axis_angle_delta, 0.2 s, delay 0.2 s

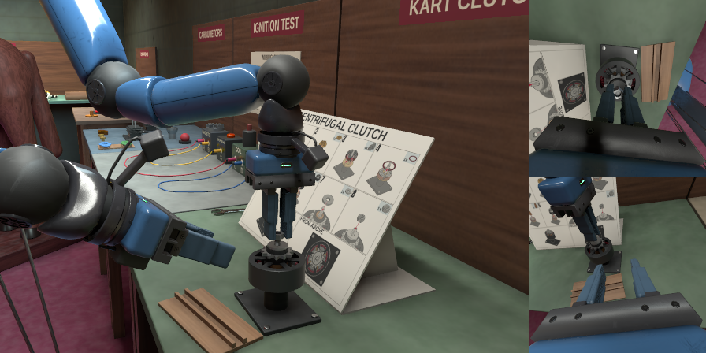R 529 -25 1005, 54 69 -48, 79 -62 0, 44. L 572 130 978, -1 1 -100, -81 -59 0, 16. Base. Camera 744 -508 1234, -28 93 -25, 96 30 2

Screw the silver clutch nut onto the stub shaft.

right position: 0.0 0.0 0.0; rotation: -0.86 0.48 -0.20 0.1
left position: 0.0 0.0 -0.6; gripper: 1.2
base: 0.0 0.0 0.0
